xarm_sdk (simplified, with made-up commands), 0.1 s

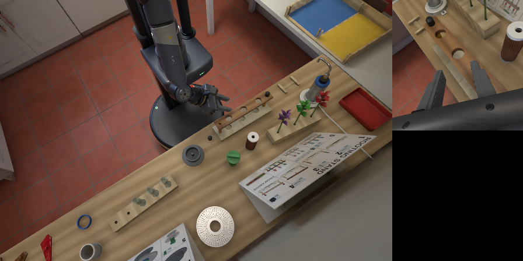R 442 49 981, 34 69 -64, 90 -44 0, 40. Base. Camera 820 -246 1815, -39 14 -91, 53 84 -10
arm.set_servo_cartesian([441.6, 48.7, 980.6, 179.9, -50.5, 64.2])
arm.set_gripper_position(306)
base.move(0.0, 0.0, 0.0)

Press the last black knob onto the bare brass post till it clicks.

arm.set_servo_cartesian([438.2, -3.7, 966.7, 180.0, -47.3, 65.2])
base.move(-0.2, 0.0, 0.0)
